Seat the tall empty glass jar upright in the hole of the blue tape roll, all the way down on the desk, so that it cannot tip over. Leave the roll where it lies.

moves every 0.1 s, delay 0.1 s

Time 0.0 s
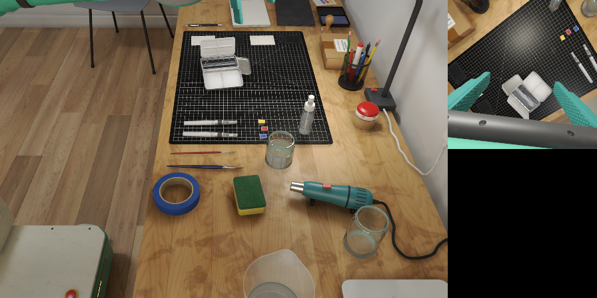C546 R518629509514599498432508427128e477564419

hold
R502500493
R504501481
R507503467499499499500
R509504455498498497500e498499460
R510505448497497495500e496497455
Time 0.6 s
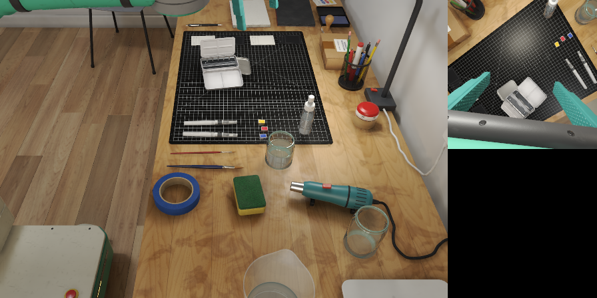C546 R521631496517599497434509426128e476565407

R510505445496497494500e494496454
R510506445495496493500e492496455
R510505444494495491500e490495456
R509506444493494491500e488495456
R509506444493494491500e486495457
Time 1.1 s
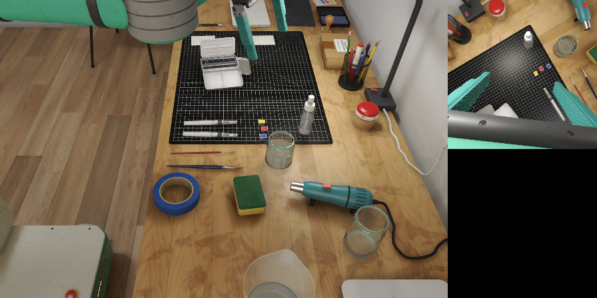C546 R526634467532594490442511419128e471562382

R509507445493495491500e484495458
R509507445493495491500e482496459
R509507445493494490500e480497459
R509507445494494490500e478497459
R509508446494495491500e476498461
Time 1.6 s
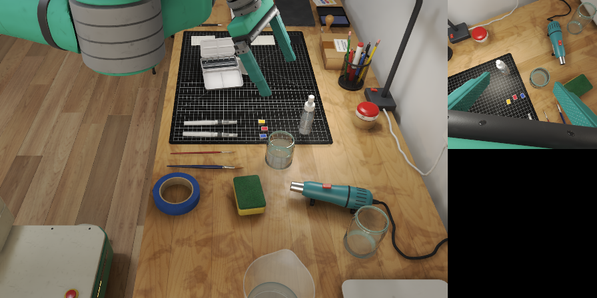C546 R530637437549585483453510412128e461561360

R509509446493495491500e475500463
R509510446493494490500e474501464
R510510446494495490500
R511510446494495490500
R511511447494494491500
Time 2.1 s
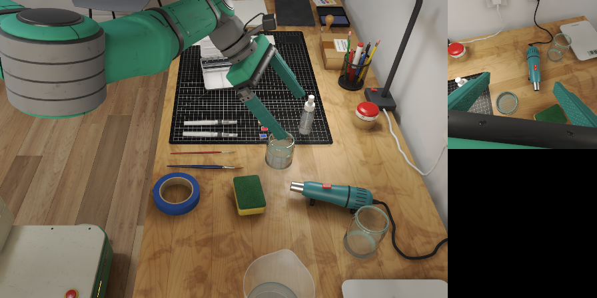C546 R535643408565573479463507407128e446562340

R512512448493494491500
R514513449494495490500
R517515451495495491500
R519517452496496493500e478513483
R522520457497497495500
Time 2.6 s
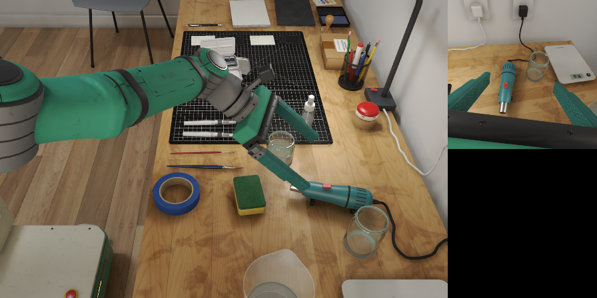C546 R543650381577560479473501404128e431568328

R526522461498498496500
R526521472
R522517483499500499500
R514510493
R506504498
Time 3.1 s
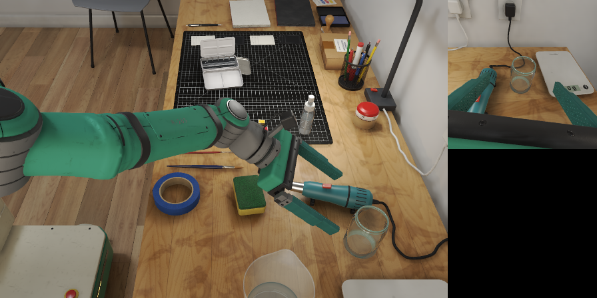C546 R554660367580556479475500403128e431575327

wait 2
R500500500
hold
R502502500500500500480
R509507498
R518514496
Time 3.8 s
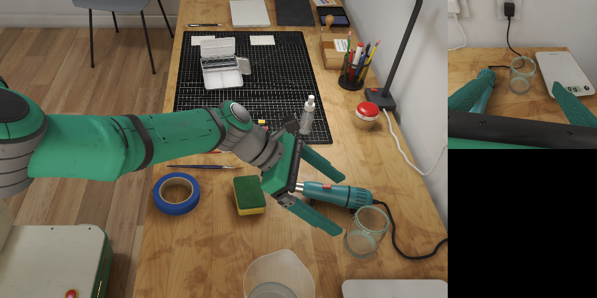C546 R556661367580556479475500403108e432577328

R527520493
R533524492
R534525492
R531524493
R524518494
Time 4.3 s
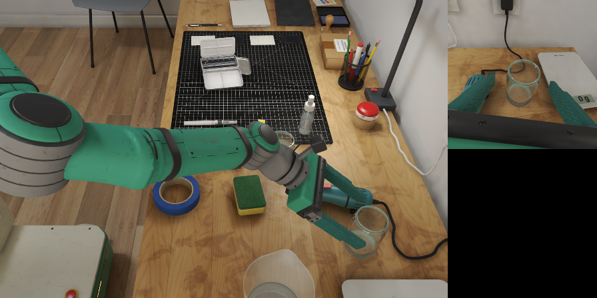C546 R571673363580557479475500403108e441586337

R517512495
R508506498
R503502500
hold
hold
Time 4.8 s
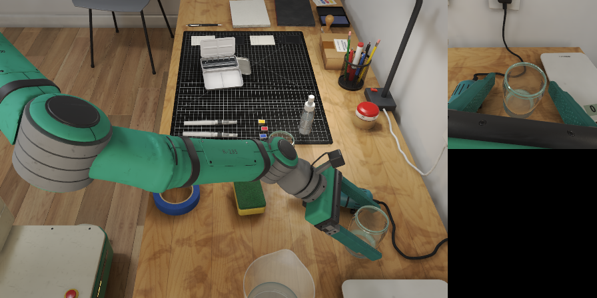C546 R577677362580556479475500403108e444589341

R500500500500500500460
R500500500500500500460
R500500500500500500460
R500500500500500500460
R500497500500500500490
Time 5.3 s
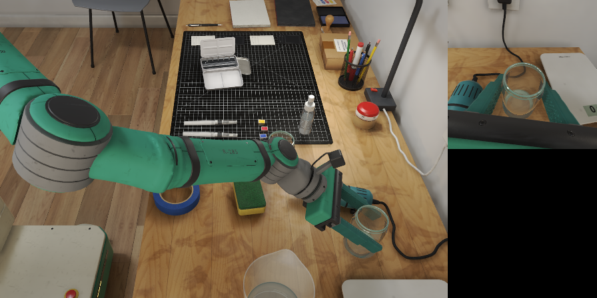C546 R577677362580556479475500403070e444589341

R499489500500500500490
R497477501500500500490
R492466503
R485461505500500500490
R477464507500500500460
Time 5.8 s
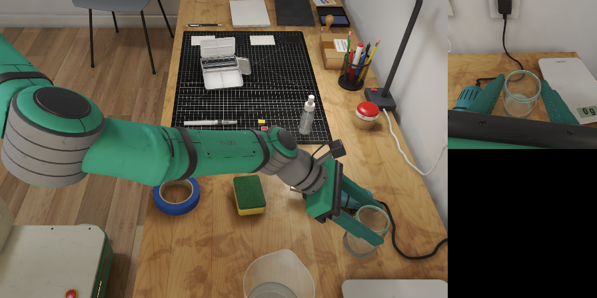C546 R575666362580556479475500403071e441579336

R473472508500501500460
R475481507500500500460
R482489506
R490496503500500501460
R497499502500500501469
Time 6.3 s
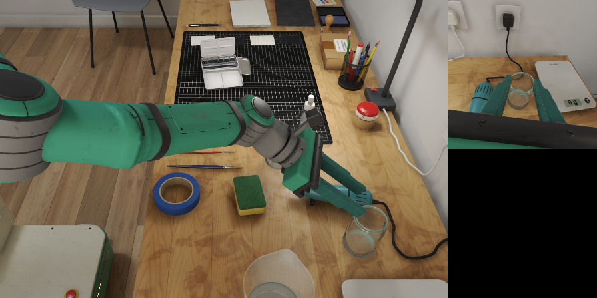C546 R563655366580556479475500403020e435571330

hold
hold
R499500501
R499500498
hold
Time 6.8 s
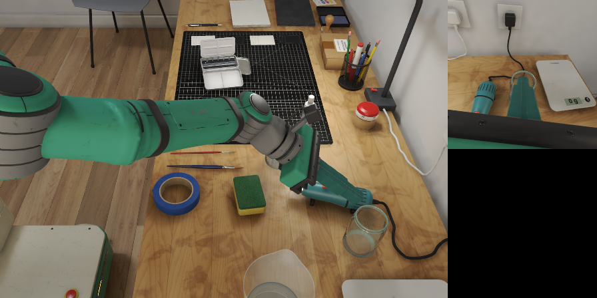C546 R563655367580557479475500403000e436571331

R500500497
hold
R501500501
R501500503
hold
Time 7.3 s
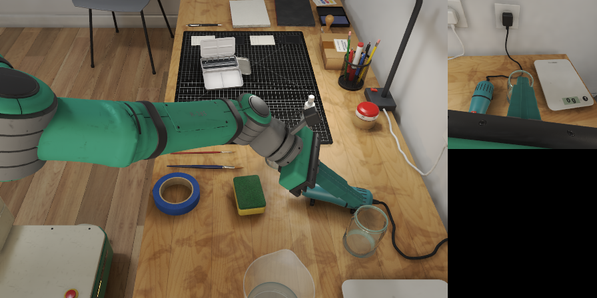C546 R563655366580557479475500403000e435571331

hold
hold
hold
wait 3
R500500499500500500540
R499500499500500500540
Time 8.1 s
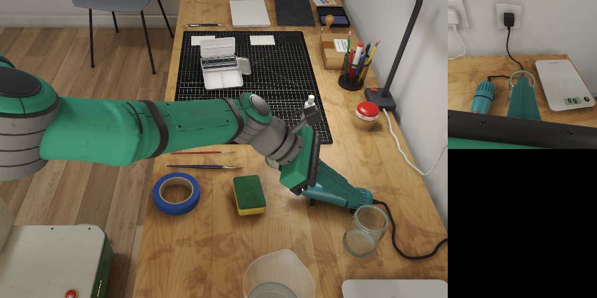C546 R563655366580557479475500403000e435571331

R499499500500500500540
R500500500500500500540
R500500500500500500540
R500500500500500500533
hold
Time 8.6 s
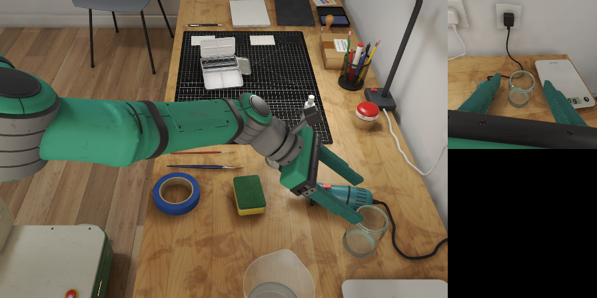C546 R563655366580557479475500403100e435571330

hold
hold
R500500500
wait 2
R505508498
R511518496
R517527495
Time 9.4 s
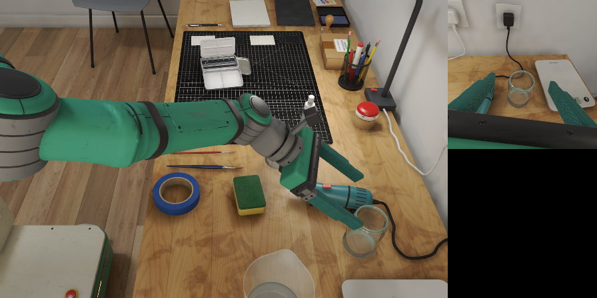C546 R564657365580557479475500403108e437574332

R520532494
R521534494
R520532495
R516525496
R511518497
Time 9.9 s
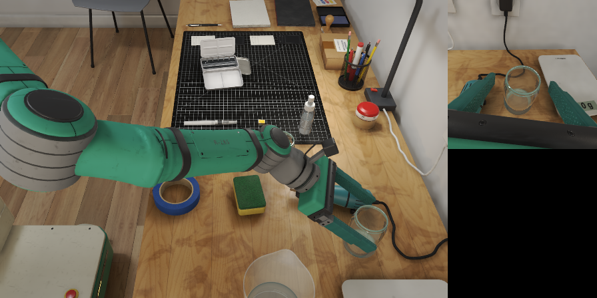C546 R575674362580557479475500403108e443587339

R506509498
hold
R500499500
hold
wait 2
R500500500500501500460
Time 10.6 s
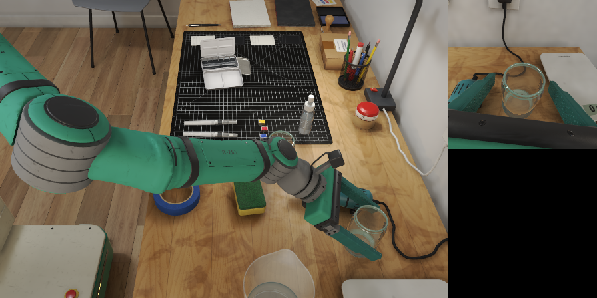C546 R577677362580557479475500403108e444589340

R500500500500501500460
R500500500500500500460
R500500500500500500460
R500499500500500500490
R500499500500500500490
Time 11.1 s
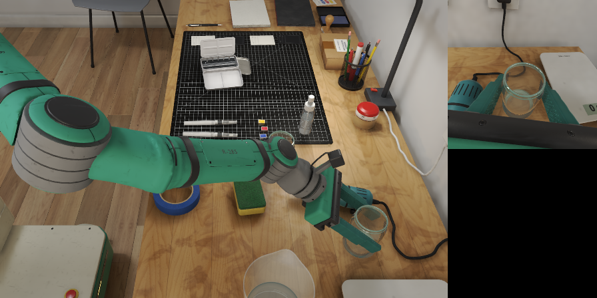C546 R577677362580557479474500403070e444589340

R500494500500500500490
R499484500
R495473502
R489464504
R482461506
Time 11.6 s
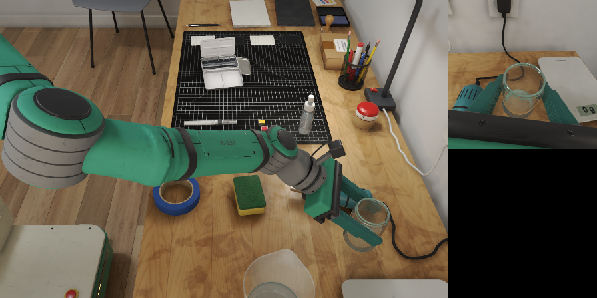C546 R574667362580557479474500403070e442581337

R475465507
R474474508
R477484507
R485492505
hold
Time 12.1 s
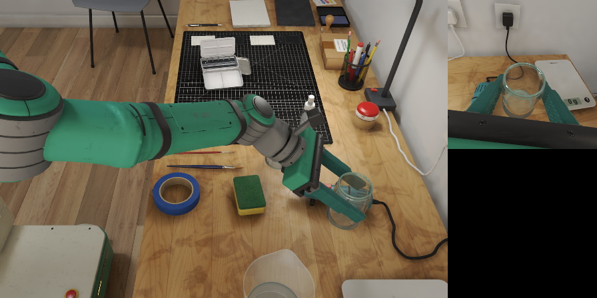C546 R563655366580557479474500403070e435572331

R499499500
hold
hold
R488500504500499500500
R474500508500497500500
R461500513500493499500
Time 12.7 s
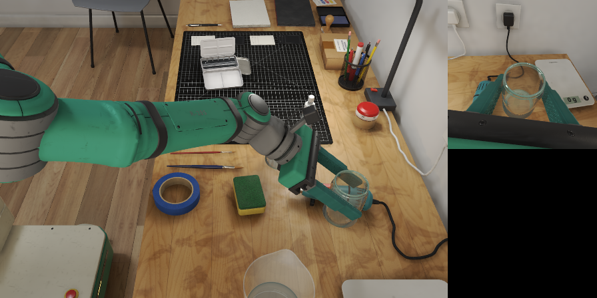C546 R559655367580557480475500403070e432571328

R454501517500489500500
R449501520500484500500
R447502521500481500500
R446503521501480501500
R446504521501480501500
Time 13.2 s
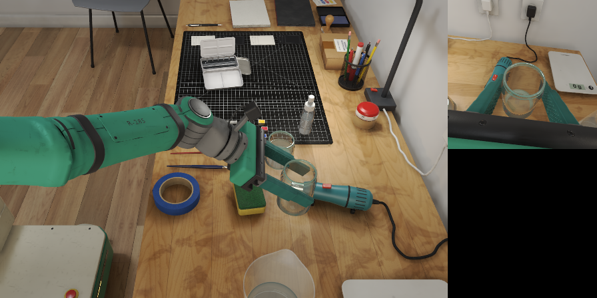C546 R533655377583556500501499400070e411569316

R446505521500480500500
R445506521500480500500
R445506521500480501500
R445508521500480501500
R445509520500481501500
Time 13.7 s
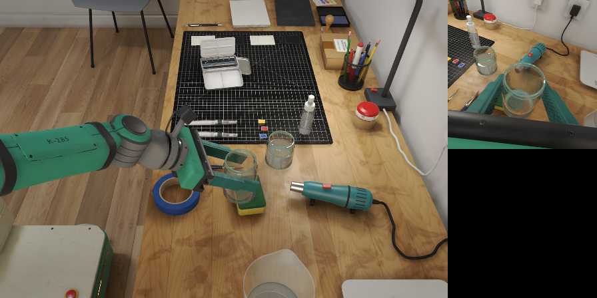C546 R505658388577557529536499407070e389566309

R445510519501484500500
R447513518501489500500
R451515516500494500500
R462514512500497501500
R475513508
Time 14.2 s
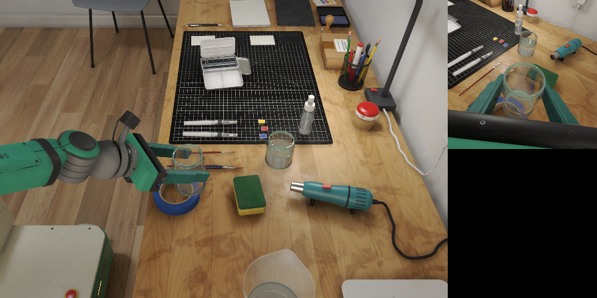C546 R477665398570556544554499416070e371572307

R488508504
hold
hold
R500500500
hold
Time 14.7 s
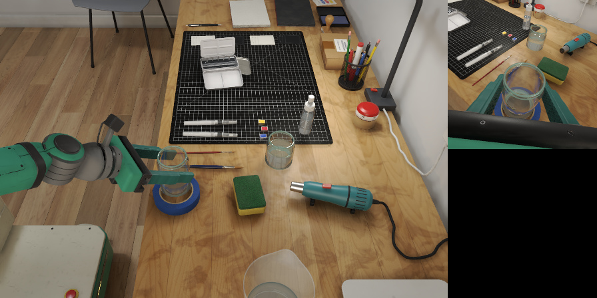C546 R473667399569557545554500416070e370573307

R500502500
R500504500
R500506499
R500506499
R500505499
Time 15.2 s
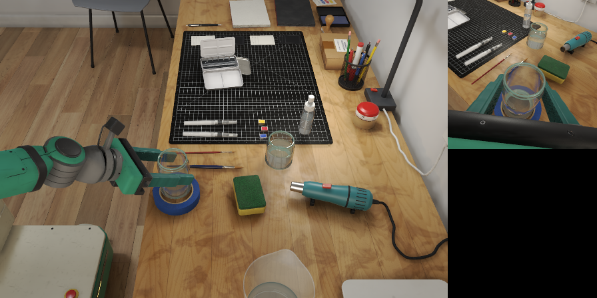C546 R473670399569557545554500416070e369576307

R500505500
R500505500
R500505500
R500505500
R500505500
